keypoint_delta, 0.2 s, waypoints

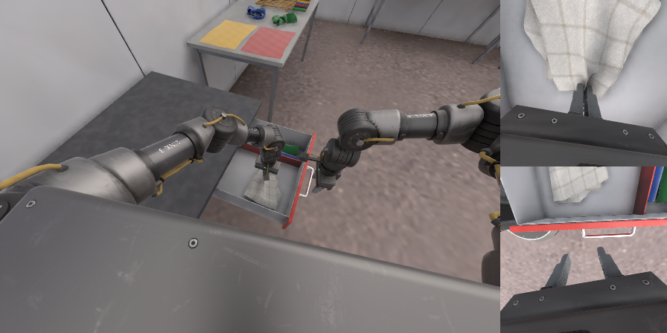R 252 591 265, 0 100 0, 21 0 98, 51. L 82 766 395, 0 100 1, -93 0 37, 4. Base. Head 12 60. Camera 1422, 0 87 50, 100 0 0

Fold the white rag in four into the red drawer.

R500500500 L497474495503500490495500493 B500500500
